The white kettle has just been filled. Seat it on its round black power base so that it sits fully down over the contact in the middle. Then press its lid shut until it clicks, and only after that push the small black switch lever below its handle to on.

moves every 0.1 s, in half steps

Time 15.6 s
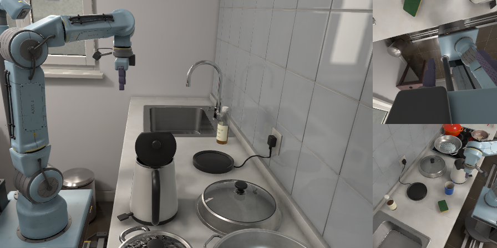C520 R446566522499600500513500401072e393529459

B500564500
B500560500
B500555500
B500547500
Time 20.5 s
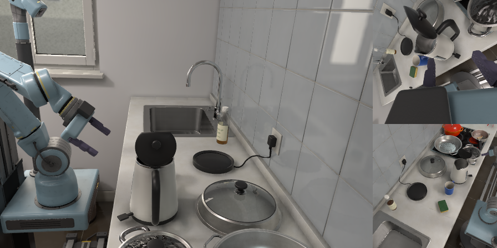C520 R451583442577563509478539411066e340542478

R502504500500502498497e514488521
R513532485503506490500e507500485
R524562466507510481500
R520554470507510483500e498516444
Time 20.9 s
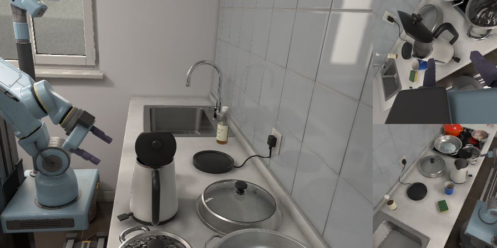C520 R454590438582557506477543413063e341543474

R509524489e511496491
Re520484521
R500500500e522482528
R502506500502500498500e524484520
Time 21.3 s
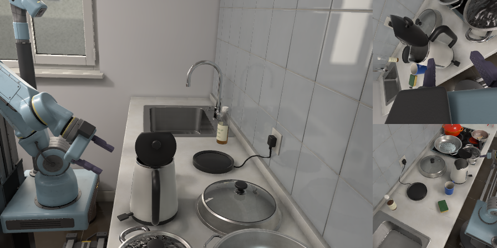C520 R455593437584554505476545414063e345541475

R514532497503504492500e510502477
R523558490505508486500e488528425
R519560491505508488500e486536417
R508532497e499514464
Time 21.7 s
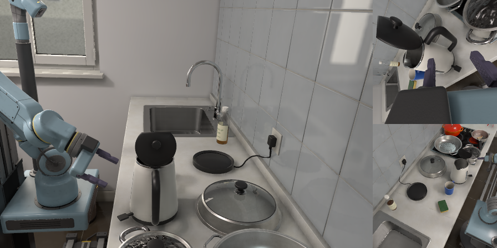C520 R458602435588547503477550416063e345544464

R502508502e513490507
Re522480524
Re524480526
Re526480526
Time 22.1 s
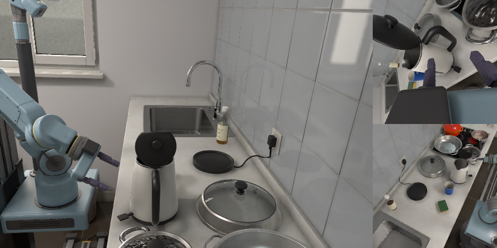C520 R458603436588547503476550416063e348541467

Re528480528
Re530480530
Re534480532
Re536480529
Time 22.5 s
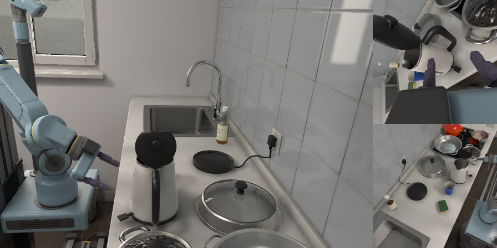C520 R458603436588547503476550417063e355537473

Re538482529
Re538482531
Re540484531
Re540486529
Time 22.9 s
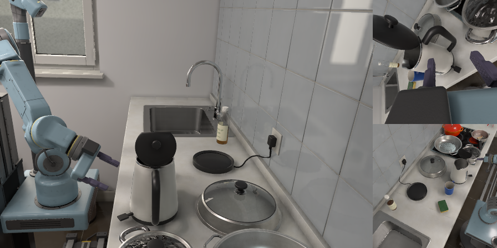C520 R458603436588547503476550417063e364533480

Re540488527
Re540488525
Re538490523
Re534492522
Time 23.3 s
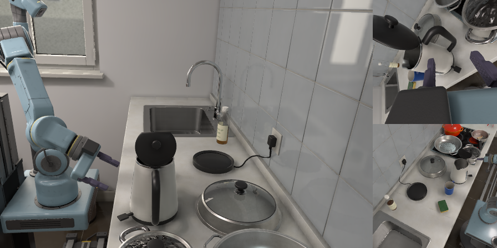C520 R458603436588547503476550417063e372531486

R500500502e529496518
Re525496514
Re523496512
hold
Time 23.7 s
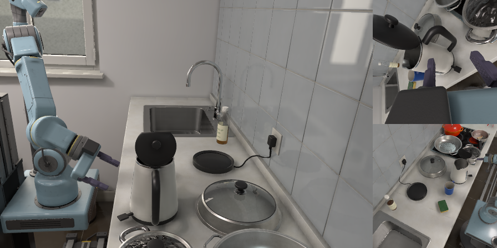C520 R459603436588547503476550417063e378530489

Re517498509
hold
Re515500507
R502508500502500498500
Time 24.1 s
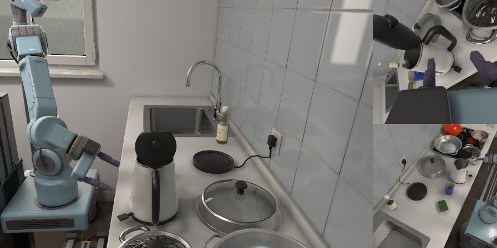C520 R459604436588547503476550417063e381530491

R516542501503504492500
R528570500505508486500e624508469
R526566496505510486500e616514464
R512546495505508490500
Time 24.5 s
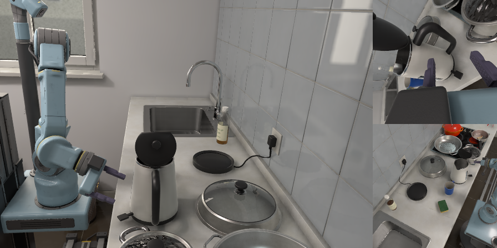C520 R463615435592540500476554420063e402531485

R504522500
hold
hold
hold
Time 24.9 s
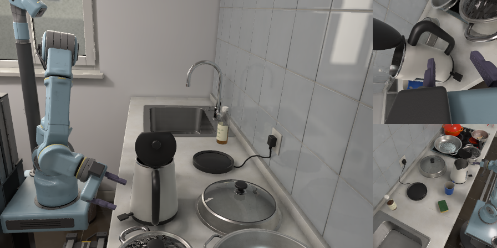C520 R463618435593538499476556420063e407532483

R516504499500494500500
R532506498500486500500
R550512494500478500500
R556512494500472500500
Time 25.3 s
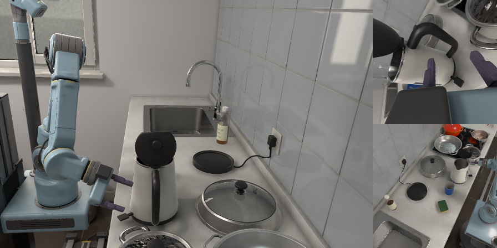C520 R470619435592538508484556419063e414535480

R562514495500472500500
R556516500500476498500
R552518504500484498500
R553520506
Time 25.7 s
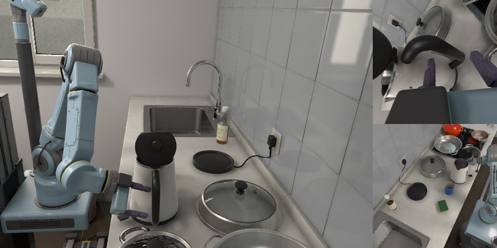C520 R482623435590537524499556417063e427541474

R547518509
R537516507500502500460
R520510501500502500460
R506506496500500500460
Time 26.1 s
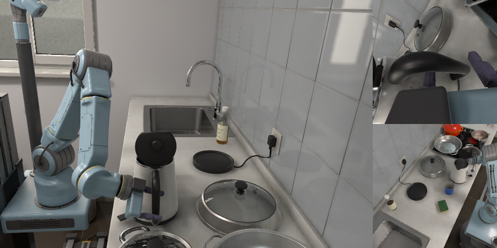C520 R490626436590537524499556417054e433544474

R499504492500500500460
R500504494500500500460
R500504496500500502490
R500502498502500502490
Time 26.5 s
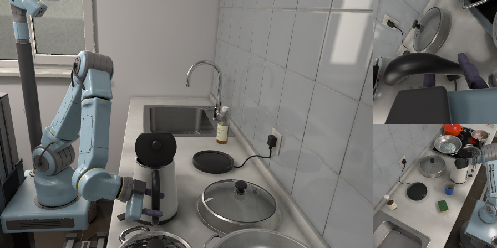C520 R490627434590538523499554416041e434545474

R498500500504500500490
hold
hold
hold
